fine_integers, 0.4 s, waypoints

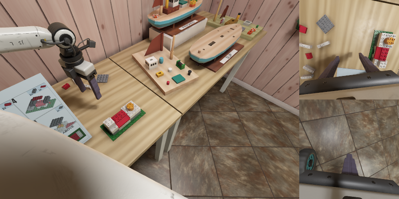R 73 -423 333, 19 -27 -94, -5 -96 26, 0. L 398 444 832, -1 -1 -100, -6 -100 1, 80. Base. Head 25 52. Camera 138 32 1305, 56 26 -79, 42 -91 0
7271,-42335,33315,28585,-351,2858,0,39795,44359,83228,31314,-872,-89,8049,0,0,0,4372,9071

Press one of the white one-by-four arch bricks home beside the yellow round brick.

7277,-42334,33312,28585,-352,2858,0,46281,56291,79228,31306,2508,32,8049,-1,3,0,4368,9070
